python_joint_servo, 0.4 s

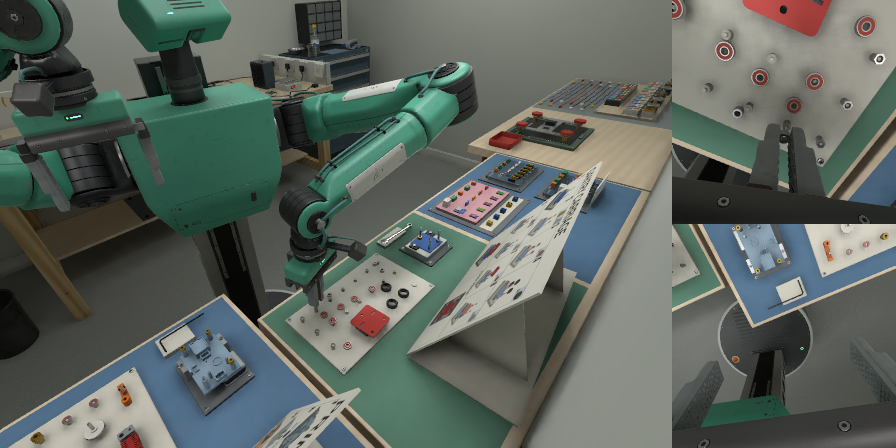R joints 125 46 -79 122 -49 106 -96, 363 -178 341, 0 0 -100, 0 -100 0, 110. L joints 109 28 -112 120 98 -70 117, 456 73 45, 0 0 -100, 50 -87 0, 9. Torso joints 557. Camera 891 -115 556, -71 40 -58, 52 85 -5
right.servo_j([2.188, 0.810, -1.384, 2.123, -0.851, 1.845, -1.683])
right.gripper.move(0.110)
left.servo_j([1.895, 0.492, -1.960, 2.094, 1.708, -1.229, 2.046])
left.gripper.move(0.009)
torso.move(0.557)

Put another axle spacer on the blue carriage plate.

right.servo_j([2.189, 0.809, -1.384, 2.121, -0.850, 1.846, -1.683])
left.servo_j([1.977, 0.672, -1.955, 2.155, 1.772, -1.295, 1.920])
left.gripper.move(0.000)
torso.move(0.556)
